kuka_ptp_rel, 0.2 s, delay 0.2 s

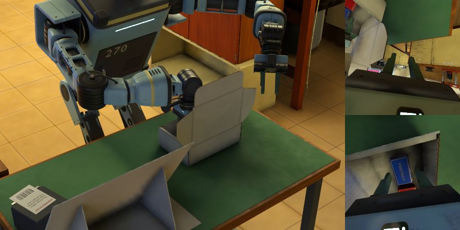R joints 106 18 -87 87 -100 89 -20, 519 -47 46, -1 -1 -100, -100 1 1, 62. L joints 112 54 -83 96 -89 41 -5, 648 201 190, 55 -56 -62, 72 70 1, 35. Torso joints 396. Base. Camera 1732 -1093 1145, -66 53 -54, 63 78 0

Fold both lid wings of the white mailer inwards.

R: PTP_REL {A1 2.59, A2 4.73, A3 2.60, A4 5.27, A5 2.97, A6 2.90, A7 1.06}
L: PTP_REL {A1 -0.49, A2 -1.52, A3 -0.18, A4 -1.46, A5 -0.56, A6 -0.52, A7 0.04}
